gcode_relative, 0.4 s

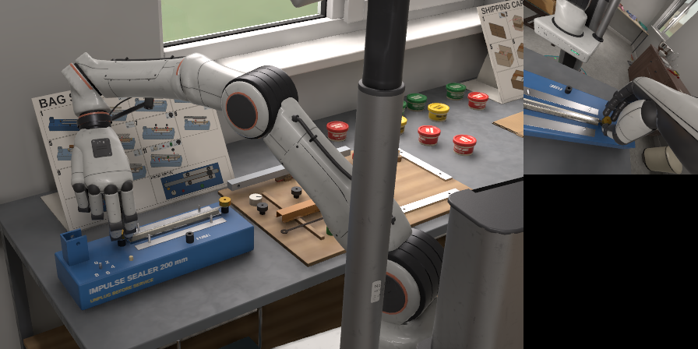R 529 327 104, 0 -1 -100, -99 15 0, 14, tips 20 48 176, 34 84 177, 8 83 176, -14 61 79, -31 60 72. Base. Camera -729 631 887, 80 -39 -47, -43 -90 1

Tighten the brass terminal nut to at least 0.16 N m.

G91 G1 X0.1 Y-0.4 Z-0.1 A0.0 B0.0 C0.0 S20.3
M100 (thumb) 0.7 -3.0 0.5
M100 (index) 0.3 1.6 0.2
M100 (middle) 0.0 2.9 0.0
